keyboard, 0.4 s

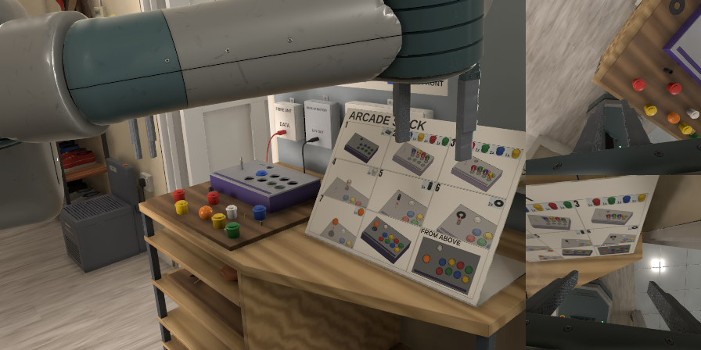R 250 225 794, 0 100 0, 41 0 -91, 128. L -344 349 1339, 4 99 -16, 99 -5 -11, 30. Base. Camera 496, -2 31 95, 100 8 0

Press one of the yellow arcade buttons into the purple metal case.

L> d18 f14 s31 k1 e7 l1
